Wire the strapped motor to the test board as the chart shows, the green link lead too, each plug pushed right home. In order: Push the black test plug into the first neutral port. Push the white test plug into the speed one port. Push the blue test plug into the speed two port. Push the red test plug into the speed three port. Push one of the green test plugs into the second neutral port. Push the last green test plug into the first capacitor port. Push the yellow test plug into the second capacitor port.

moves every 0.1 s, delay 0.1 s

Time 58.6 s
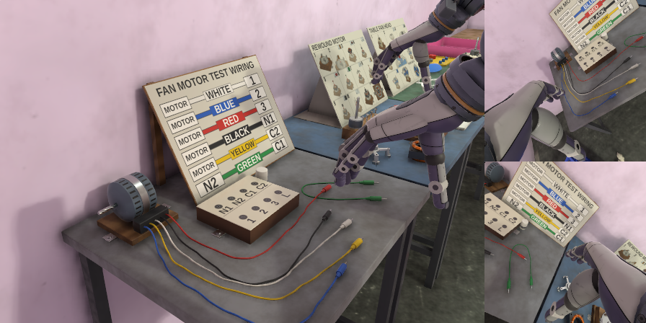C526 R589563482500600500421500561096t515488623i521606624m504606625r487607622l472604602e664521530 L549566369500600500579500439096t515512623i521394624m504394625r487393622l472396602e613569309

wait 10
Lm500503500
Li498500500m500520498r500513502l500503502
Li496500500m500547483r501546492l502524507
Li495500500m502556459r502561468l506556494
Lm502539454r502549450l507561465
Li498500500m502515467r502522458l504538454
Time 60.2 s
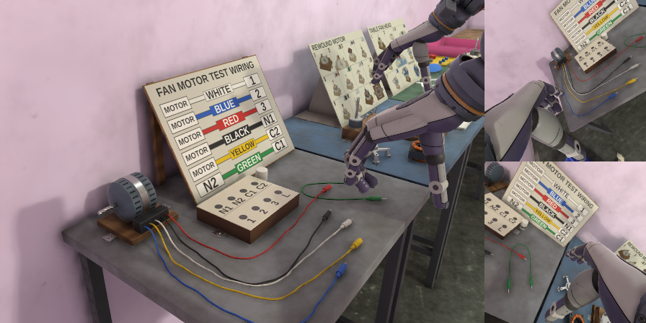C526 R589563482500600500420500561096t515488623i521606624m504606625r487607622l472604602e664521530 L549566369500600500579500439079t515512623i517394624m504441607r488439612l474424609e613569309

Lr501505479l501509465
Ll500500488
Lr500500495l501499495
Lr500499495
hold
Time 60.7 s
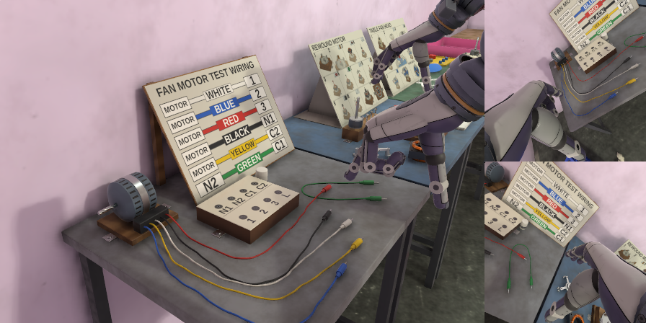C526 R589563482500600500421500561096t515488623i521606624m504606625r487607622l472604602e664521530 L549566369500600500579500439072t515512623i515395624m506456574r490461570l479462562e613569309

hold
B500500495
B500500484
B500500470
B500500456
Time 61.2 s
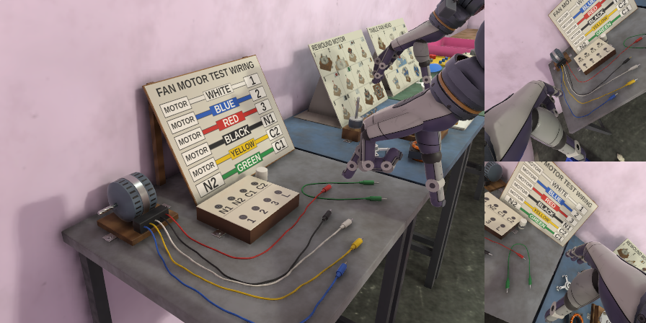C526 R591563485500600500422500563096t515488623i521606624m504606625r487607622l472604602e669521531 L548566373500600500577500437072t515512623i515395624m506456574r490460566l479461560e608569313

B500500445
B500500437
B500500430
B500500425
B500499423
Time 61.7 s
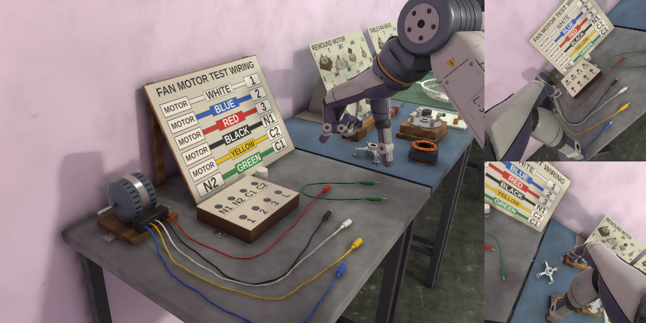C526 R610563507500600500438500579096t515488623i521606624m504606625r487607622l472604602e698521535 L543566408500600500561500421072t515512623i515395624m506456574r490460566l479461560e587569337

B500499424
B500500427
B500500434
B500500442
B500500452
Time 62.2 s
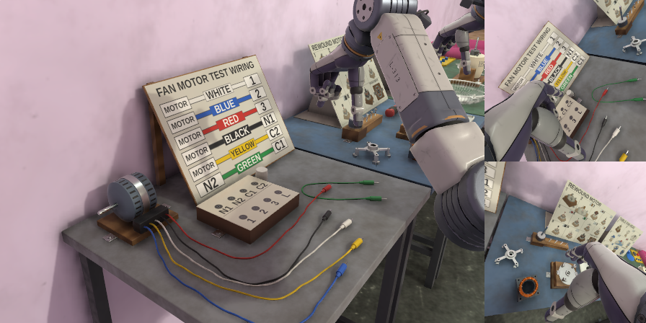C526 R636563526500600500459500591096t515488623i521606624m504606625r487607622l472604602e725521533 L547566446500600499540499409072t515512623i515394624m506456574r490460566l479461560e574569363

B500500465
B501500478
hold
hold
hold
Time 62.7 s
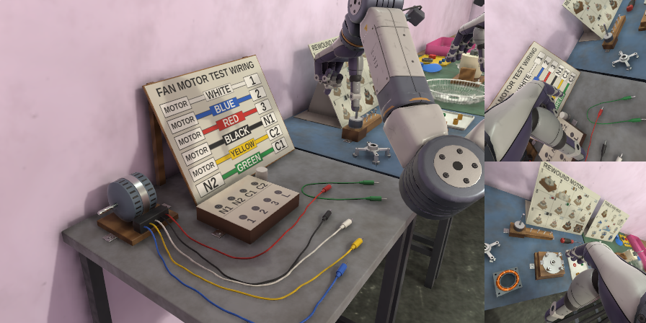C526 R650563533500600500470500595096t515488623i521606624m504606625r487607622l472604602e738521529 L552566463500600500530500405072t515512623i515394624m506456574r490460566l479461560e569569377

hold
hold
hold
hold
hold
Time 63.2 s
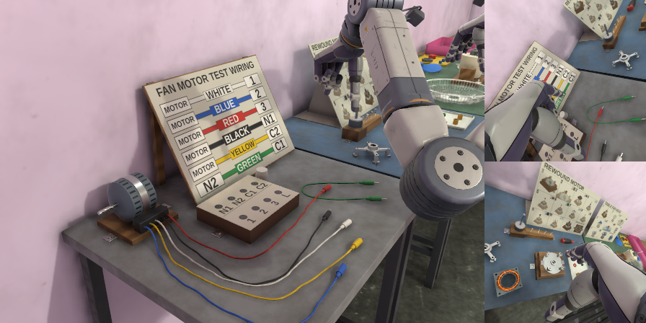C526 R649563533500600500470500595096t515488623i521606624m504606625r487607622l472604602e738521529 L551566463500600500530500405072t515512623i515394624m506456574r490460566l479461560e569569377

hold
hold
hold
hold
hold
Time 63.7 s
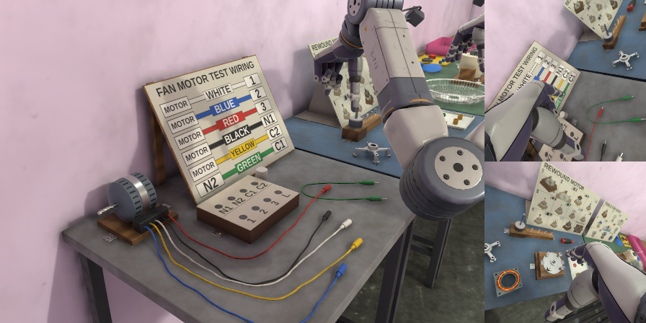C526 R649563533500600500470500595096t515488623i521606624m504606625r487607622l472604602e738521529 L551566463500600500530500405072t515512623i515394624m506456574r490460566l479461560e569569377

hold
hold
hold
hold
hold
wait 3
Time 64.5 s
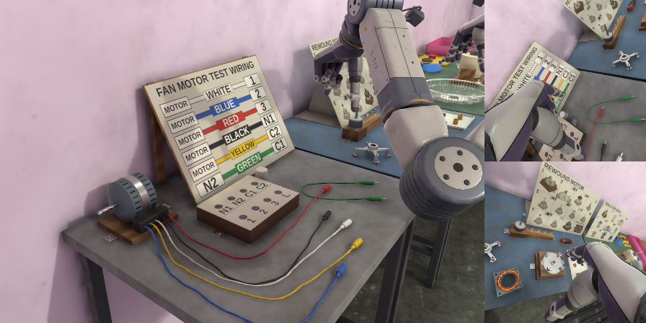C526 R649563533500600500470500595096t515488623i521606624m504606625r487607622l472604602e738521529 L551566463500600500530500405072t515512623i515394624m506456574r490460566l479461560e569569377

hold
hold
hold
hold
hold
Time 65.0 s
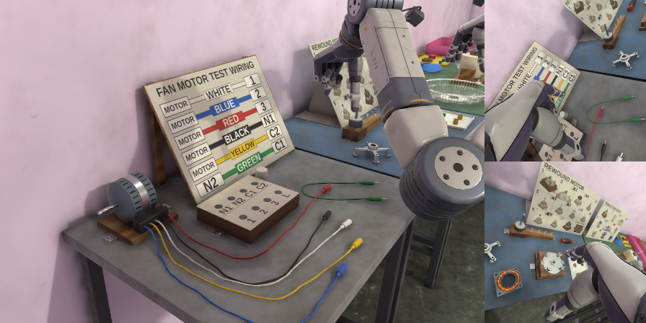C526 R649563533500600500470500595096t515488623i521606624m504606625r487607622l472604602e738521529 L551566463500600500530500405072t515512623i515394624m506456574r490460566l479461560e569569377

hold
hold
L497509497501499497500t500496501i500504501
L494520492503498494500t500488501i500511501
R499500500 L491531487504496491500t500488501i500512501
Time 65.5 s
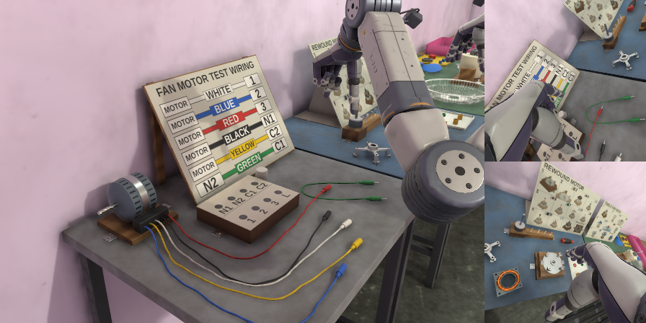C526 R650563533500600500470500595096t515488623i521606624m504606625r487607622l472604602e738521529 L551568462503600501531500405068t515510624i516397625m506456574r490460566l479461560e570570377

L489538484504495490500t500488499i500514495
L488543483505495488500t500490493i500513487
L487547481506494487500t500488486i500513483
L486550480506494486500t501489484i501510488
L486550480506494486500t501489489i501510495
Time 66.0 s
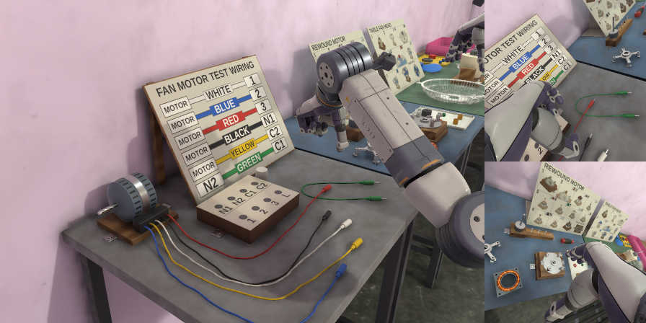C526 R649563533500600500470500595096t515488623i521606624m504606625r487607622l472604602e738521529 L546590454523597512540501408035t516489615i516421610m506456574r490460566l479461560e583586372

L488551482506494487500t501488494i501510499
L490549484505495488500t501490498i501505500
L493544489504496491500t500497499i500505500
L496537494502497494500
L498528497501498497500t500501500i500502500
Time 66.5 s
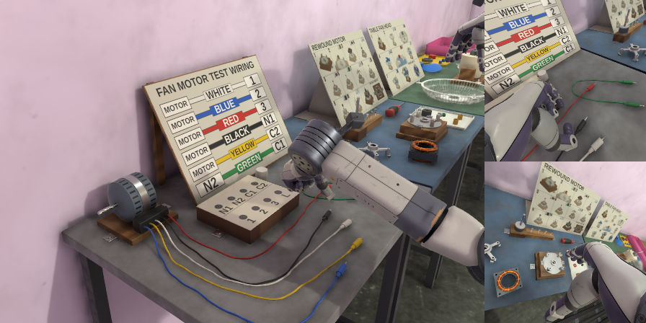C526 R649563533500600500470500595096t515488623i521606624m504606625r487607622l472604602e738521529 L541614447542588523548501412017t517476606i517432608m506456574r490460566l479461560e595597371

L499519499501499498500t500498500
L500510500t500496500
L500503500t500499500i500502499
Lt501497499i501504498m500500498r500500498l500500498
Lt500500499i500501499m500500499r500499500l500500499
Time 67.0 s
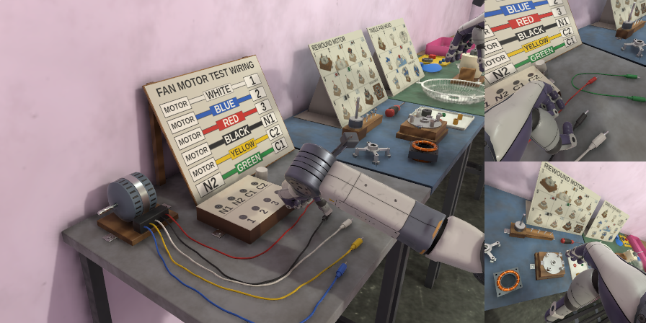C526 R649563533500600500470500595096t515488623i521606624m504606625r487607622l472604602e738521529 L541621446544586525549500413014t517474606i517434608m506456574r490460566l479461560e598599372

Lt501499500i500499500m500500501r500500501
Lt500500501m500500501r500500501l500500501
Li500499501m500500501
hold
hold
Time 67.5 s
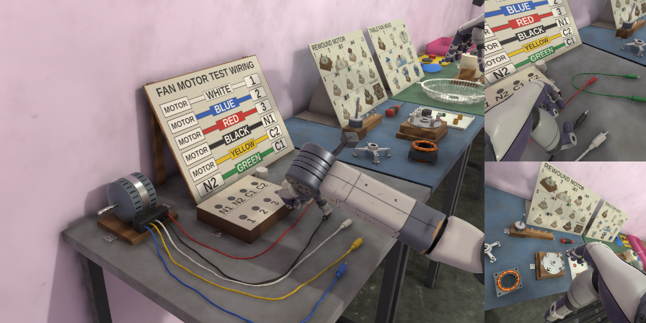C526 R649563533500600500470500595096t515488623i521606624m504606625r487607622l472604602e738521529 L541621446544586525549500413013t517473607i518434608m506457574r490460566l479461559e598599372

hold
hold
hold
hold
hold
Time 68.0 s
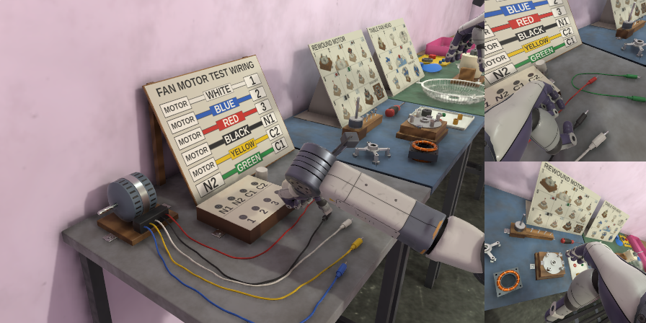C526 R649563533500600500470500595096t515488623i521606624m504606625r487607622l472604602e738521529 L541621446544587525549500413013t517473607i518434608m506457574r490460566l479461560e598599372

hold
hold
hold
hold
hold
hold
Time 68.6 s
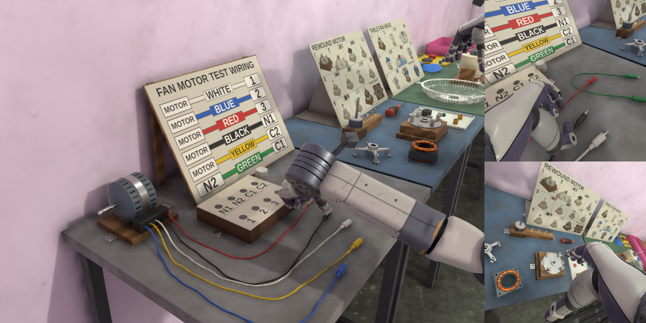C526 R649563533500600500470500595096t515488623i521606624m504606625r487607622l472604602e738521529 L541621446544587525549500413013t517473607i518434608m506457574r490460566l479461560e598599372

hold
hold
hold
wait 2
L505505503
L510510505500499500500
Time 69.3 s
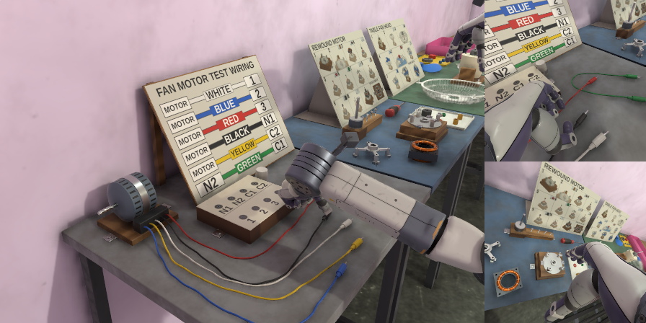C526 R649563533500600500470500595096t515488623i521606624m504606625r487607622l472604602e738521529 L541621446544587525549500413013t517473607i518434608m506457574r490460566l479461560e598599372

L515514507
L516515508499499500500
L512516506
L507516504
L504515502
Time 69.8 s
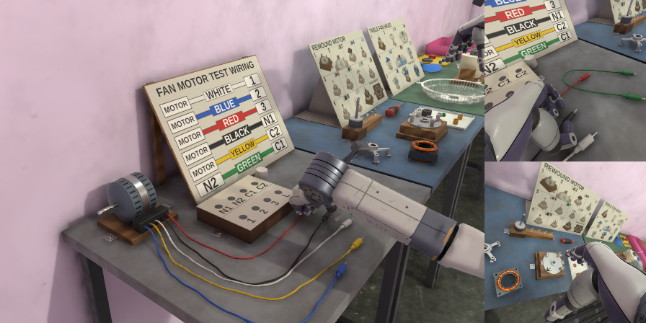C526 R649563533500600500470500595096t515488623i521606624m504606625r487607622l472604602e738521529 L547628450543587525550500413013t517473607i518434608m506457574r490460566l479461560e604603372

R500500500 L501511500
L500506500
hold
L500502500
hold
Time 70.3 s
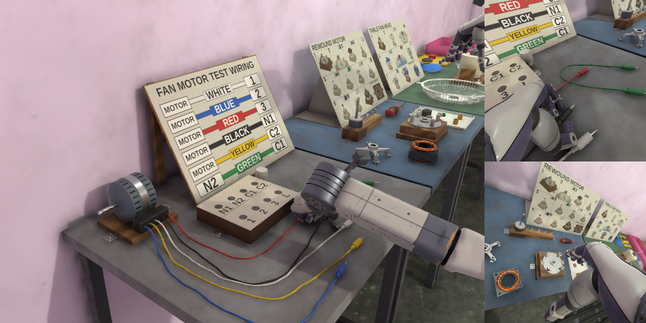C526 R649563533500600500470500595096t515488623i521606624m504606625r487607622l472604602e738521529 L548632450543587525550500413013t518473606i518434608m506457574r490460566l479461560e605604373

Lt500495500i500505500
hold
Li500505500
Lt499497500i500505500
hold
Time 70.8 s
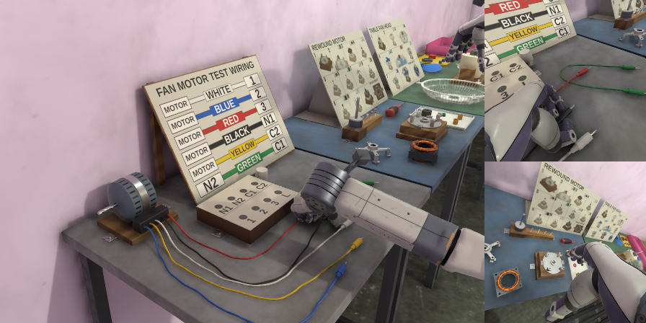C526 R649563533500600500470500595096t515488623i521606624m504606625r487607622l472604602e738521529 L548632450543587525550500413006t518469606i518438608m506457574r490460566l479461560e605604373

Lt499498500i500504500
Lt500497500i500500501
Lt500495497i501506497m500500499r500500499l500500499
Lt501487493i503513492m500500497r500500497l501500497
Lt502483489i504518488
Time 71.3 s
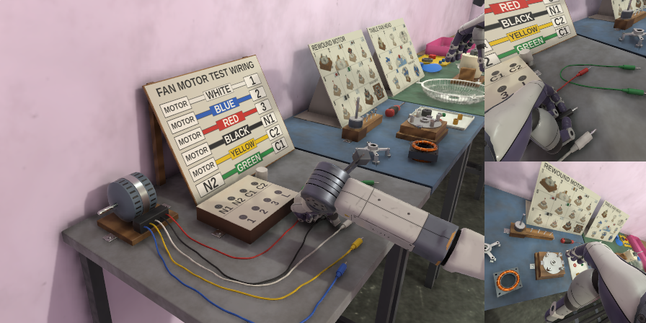C526 R649563533500600500470500595096t515488623i521606624m504606625r487607622l472604602e738521529 L548632450543587525550500413001t518465606i518442607m506457574r490460566l478461559e605604373

L500500500t502486492i503515490m500500497r500500497l501499497
L501492500500500501500t502485493i503516491m500500497r500500497l501499497
L501482500499500503500t502488494i503514492m500500497r500500497
L500470500498500504500t501492496i501510495m500500497r500500497l500500498
L500463500498500505500t501497498i501506497m500500497r500500497l500500498
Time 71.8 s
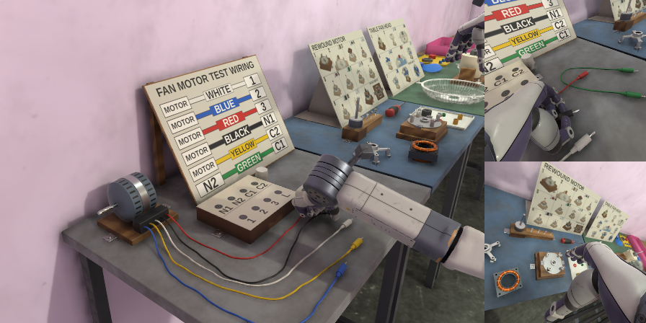C526 R649563533500600500470500595096t515488623i521606624m504606625r487607622l472604602e738521529 L548626450540588524550500414000t517464605i519444607m506457568r490460560l479460554e604603371

L497455501497501508500i501505497m500500497l500500498
L493453501496502510500i501506497m500500497r500499497l500499498
L486463501494502513500t501495498m500500497
L480476500493502515500t501493497i501508496m500499498
L476487500493502516500t501496499i501505498m500499498r499499499l500499499
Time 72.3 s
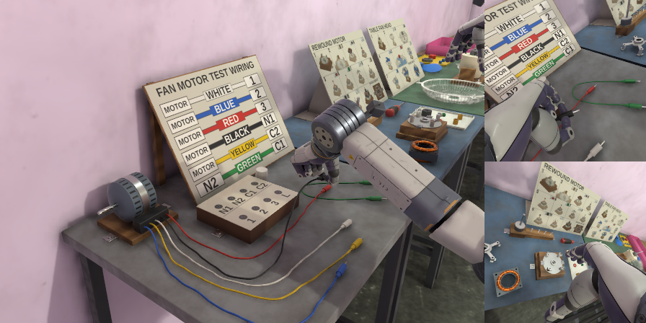C526 R649563533500600500470500595096t515488623i521606624m504606625r487607622l472604602e738521529 L543607450524596516548502412000t518465605i519444608m506456564r490459557l479459552e597596369

L474493501493502517500t501497499i501504498m500499499r499498499
L474496501493502517500m500500501r499498500l500499500
L474496500493502517500t501497499r500499501l500500501
L474497500493502517500t501496499
L474497500493502518500t501497499m500500501
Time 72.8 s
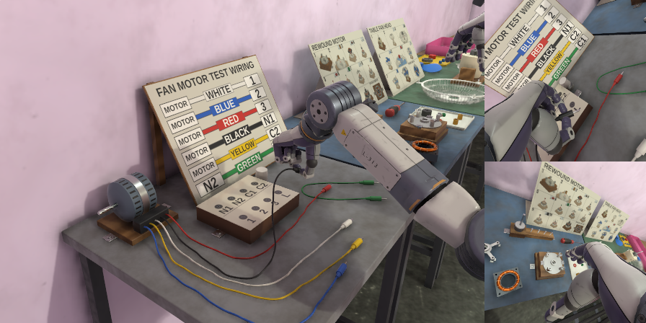C526 R649563533500600500470500595096t515488623i521606624m504606625r487607622l472604602e738521529 L529604449495600503544505410001t518466606i519444608m506456564r490457557l478458551e589590369

L474497500493502518500l501501501
L474497500492502517500t501496498
L474498500492502517500t500497499
L474498500493502517500i500503498
L474498500493502517500t500496499i500504498m500500501
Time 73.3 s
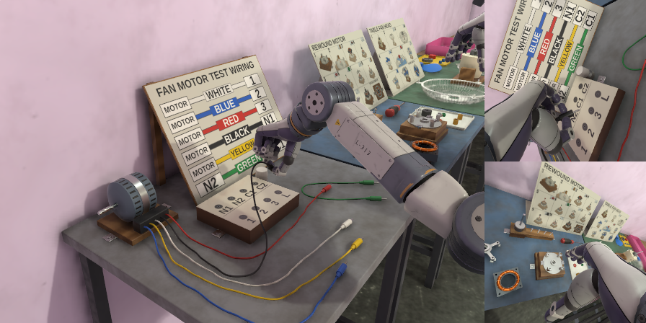C526 R649563533500600500470500595096t515488623i521606624m504606625r487607622l472604602e738521529 L514602449464593490539505408001t518466606i519444608m506456565r490457558l479459552e585586370

L473498500493502517500t501497499r500500501
L473498500493502518500
L474498500493502517500t501496498
L474498500493503517500
L474500499493502517500m500500499r500500499
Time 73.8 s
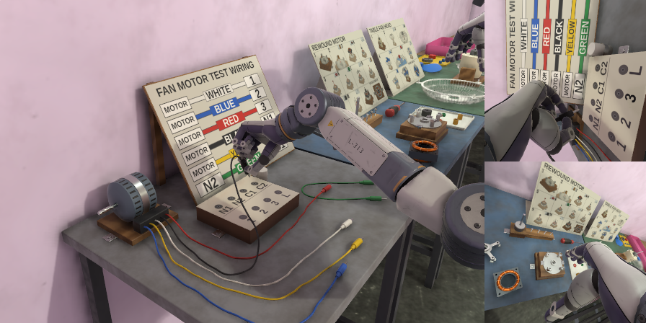C526 R649563533500600500470500595096t515488623i521606624m504606625r487607622l472604602e738521529 L498600449438576481534504406001t518466606i519444608m506456565r490458558l479459553e582584371

L476506499493502517500
L478513499494502516500
L484521498495502513500t501495498i501505497r500500499l500499499
L489525498496501511500t501494498i501506497m500499499
L494522499497501508500t501493497r500499498l500499499
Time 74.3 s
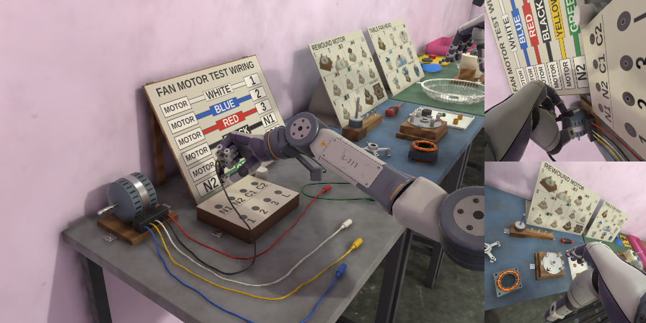C526 R649563533500600500470500595096t515488623i521606624m504606625r487607622l472604602e738521529 L486606448419554476530502405001t518466606i519444608m506456564r490458557l478459552e583586373

L497516499498501505500t501496499i501505498
L499509499t501497499i501504498r499500500
Lt500498499m500501501r500501501l500501501
Lm500501502r500501502
Li500503498l501501502
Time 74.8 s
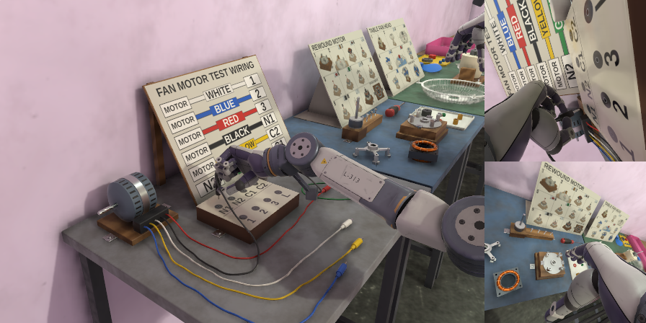C526 R649563533500600500470500595096t515488623i521606624m504606625r487607622l472604602e738521529 L485612447416548475529501404002t518466607i519444608m507455564r490458557l478459552e586591375

Lm500500502r500500502
hold
hold
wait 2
L500502500498500501500
L500504499496500501500
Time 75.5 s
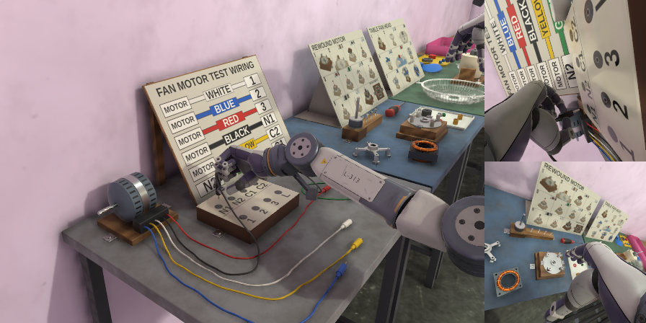C526 R649563533500600500470500595096t515488623i521606624m504606625r487607622l472604602e738521529 L485612447416548475529501404002t518466606i519444608m507456566r490458559l479459554e586591375

L500506499494500501500
L500507500494500501500
L500508500495500501500
L500508500
L500507500499500500500
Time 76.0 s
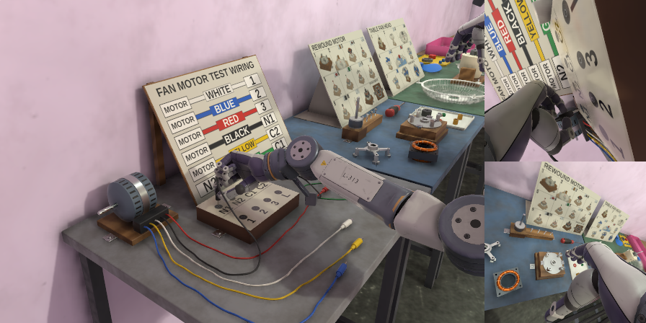C526 R649563533500600500470500595096t515488623i521606624m504606625r487607622l472604602e738521529 L485615447415544471529493405001t518466606i519444608m507456566r490458559l479459554e585591376

L500504500
L500502500
hold
Lt501497499i501504498r500500499
hold
hold
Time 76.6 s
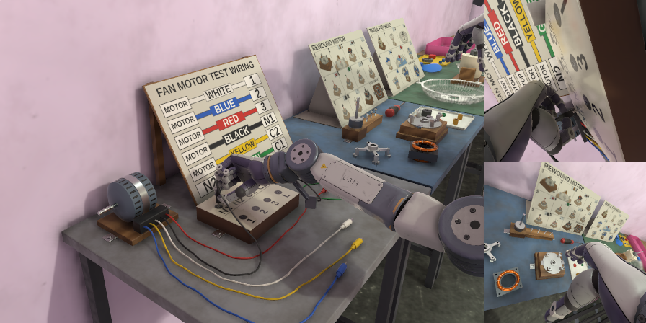C526 R649563533500600500470500595096t515488623i521606624m504606625r487607622l472604602e738521529 L485616447415544471529493405001t518466606i519444608m507456566r490458559l479459553e586592376

hold
L500503500t501494498i501506497
L500505500t501491496i501509495m500500499l500499499
L500506499t502490495i502510494m500500498r500499498
L500506499t502488494i503511493m500500497l500499498
L500506499t502487494i503513492
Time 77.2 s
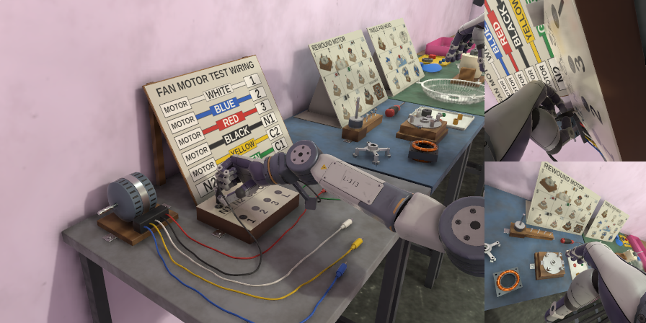C526 R650563533500600500470500595096t515488623i521606624m504606625r487607622l472604602e738521529 L485617447415544471529493405000t518465606i519444608m507456565r490458558l478459553e586592376

L500507498t502486493i503515490r500500499
L500509498t503484492i504516489m500499499
L500511498t503482490i504518487
L501513497
L501515497
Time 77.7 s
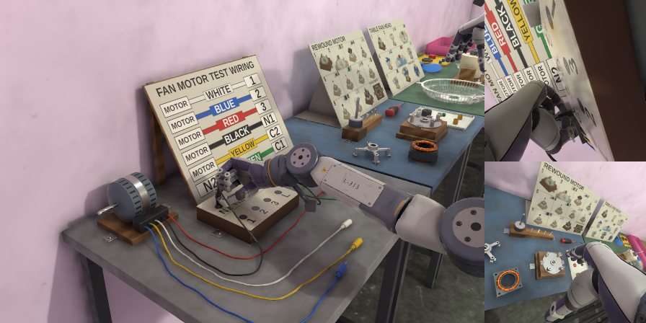C526 R650563533500600500470500595096t515488623i521606624m504606625r487607622l472604602e738521529 L485618447415543471529493405000t517464606i519444608m507455563r490457557l478458551e587593377

L500517496
L500517496
hold
hold
L500509497
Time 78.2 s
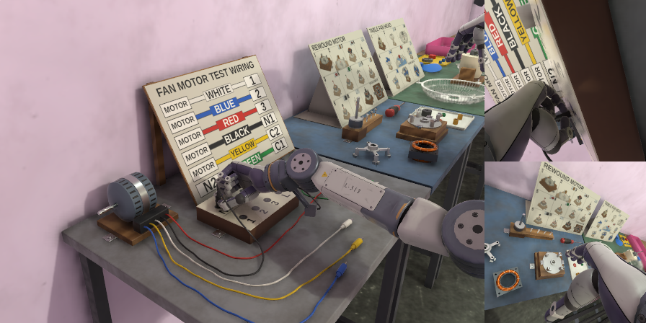C526 R650563533500600500470500595096t515488623i521606624m504606625r487607622l472604602e738521529 L485620447414543471529494404000t516464606i518443608m507455563r490457557l478458551e588594377

L500506498
hold
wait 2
L500503499t504487493i503515490
L500500499t501495498i501506497
Lt500501500i500499500
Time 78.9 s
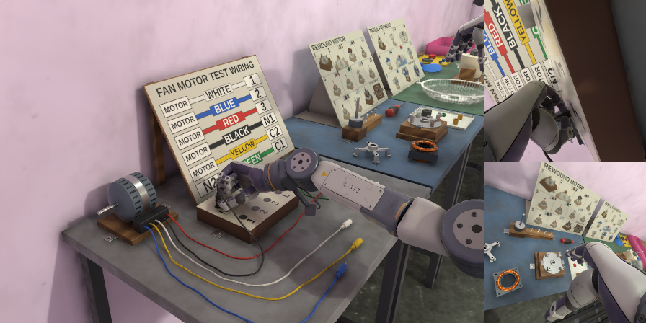C526 R650563533500600500470500595096t515488623i521606624m504606625r487607622l472604602e738521529 L485620447415544471529493405000t516464606i519443608m507455563r490457557l478458551e587594377

Lt499503500i499497500
Lt499505500i499495500
Lt500509500i499490499m500501505r500501502l500501501
Lt501506501i499491499m500502507r500502506l501502505
Li499495500m500502507r500502506l500501504
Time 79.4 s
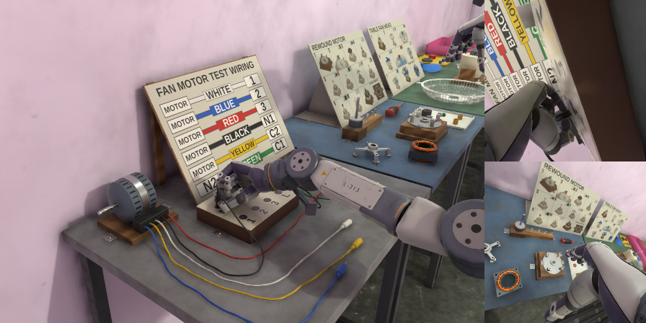C526 R649563533500600500470500595096t515488623i521606624m504606625r487607622l472604602e738521529 L485620446415544470529493405009t516470606i518437608m507455564r490458557l478459551e587594377

L504495502i500499500m500500506r500501503l500501503
L509487504i500501500m500500505r500500502l500500502e499495495
L514478505502499498500r500500502
L516468506504498494500i500501500l500500502
L518465505506497490500r500500502l500500502
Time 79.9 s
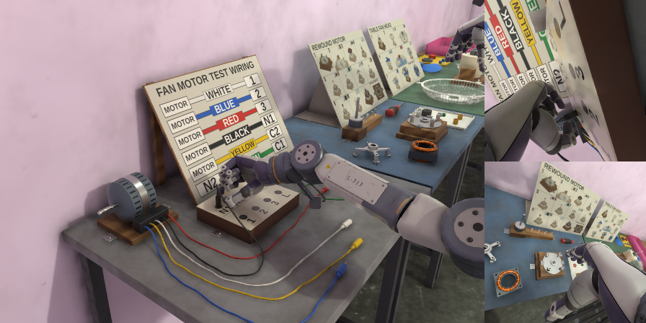C526 R649563533500600500470500595096t515488623i521606624m504606625r487607622l472604602e738521529 L489614448416546471530494405013t517473607i517433608m507457574r490459564l478460557e586590374

L518468503508496488500r500500502
L519477500509495486500
L520488497510495485500l501500501
L521496495510495484500
L521501494510495484500l500501501
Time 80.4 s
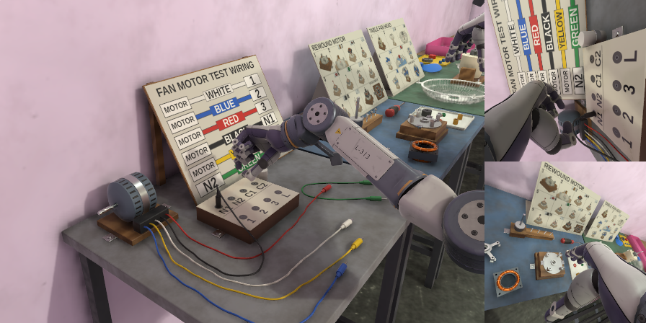C526 R649563533500600500470500595096t515488623i521606624m504606625r487607622l472604602e738521529 L499603449430566473535500406013t517473607i517433608m507457574r490459566l478460559e585588372

L521502494510495485500
L521503493509495485500
L521504493509495484500
L521504493510495484500
L521503493510495485500
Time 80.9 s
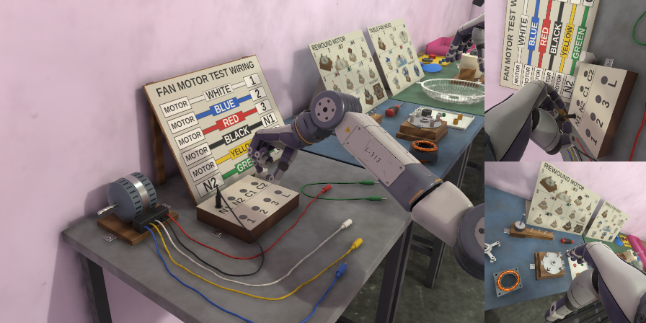C526 R649563533500600500470500595096t515488623i521606624m504606625r487607622l472604602e738521529 L511604446453587482544505410013t517473607i517433608m507457574r490460566l478461560e589591371

L521503493510495485500
L521504493510495485500
L521504493510495485500
L521504492509495484500
L521504492509495484500
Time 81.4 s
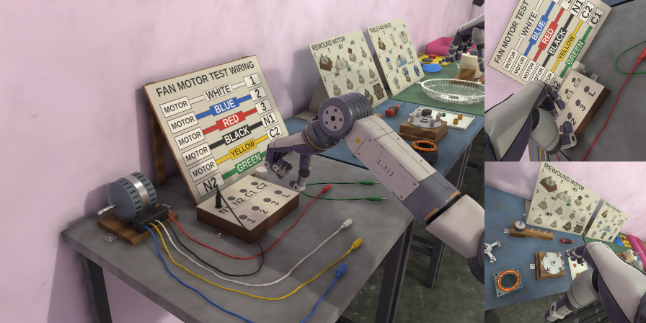C526 R649563533500600500470500595096t515488623i521606624m504606625r487607622l472604602e738521529 L524607443480598497554508416013t517473607i517433608m507457574r490460566l478461560e596596370

L521505493510495485500
L521505493510495485500
L521505493510495484500
L521505492510495484500
L521509492510495485500
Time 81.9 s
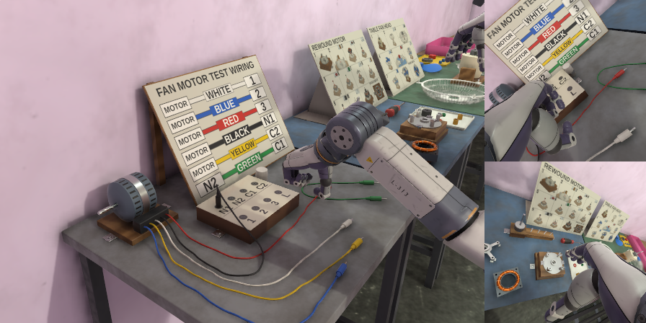C526 R649563533500600500470500595096t515488623i521606624m504606625r487607622l472604602e738521529 L536609439507599514563506423013t517473607i517433608m507457574r490460566l478461560e604602370

L521515493509495486500
L520520493508496486500
L517523494508496488500
L514522495506497491500
L511518496504498493500
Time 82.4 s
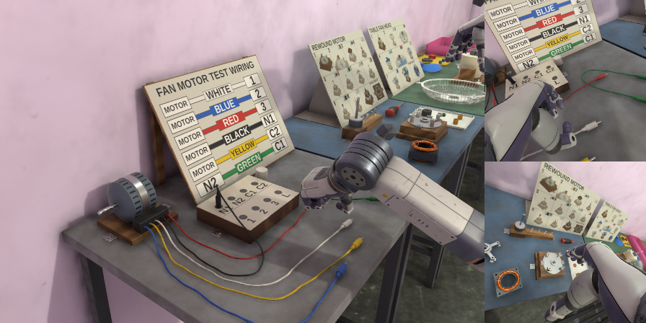C526 R649563533500600500470500595096t515488623i521606624m504606625r487607622l472604602e738521529 L547617436529590531570502429013t517473607i517433608m507457574r490460566l478461560e616607371

L507511498502499496500
L502505499501500498500
hold
L500500500500500500500
L500500500
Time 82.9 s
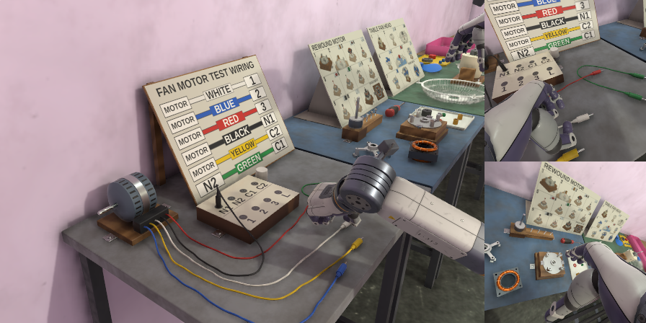C526 R649563533500600500470500595096t515488623i521606624m504606625r487607622l472604602e738521529 L551622435535587536572500430013t517473607i517433608m507457574r490460566l478461560e621609371

L502503502
L506507506
L510510510
L512512512
L511514511
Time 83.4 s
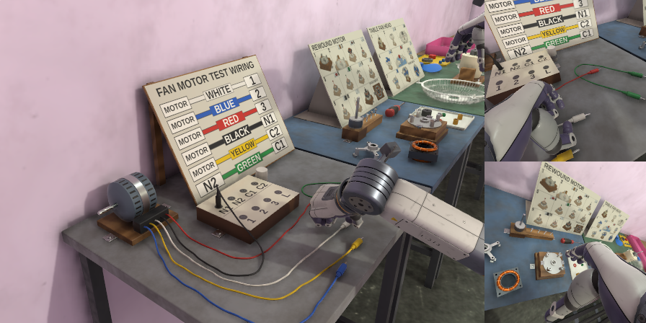C526 R649563533500600500470500595096t515488623i521606624m504606625r487607622l472604602e738521529 L553625438535587536572500430013t517473607i517433608m507457574r490460566l478461560e623610372

L507516508
L504515505501499500500
L501512501
L500508500
hold
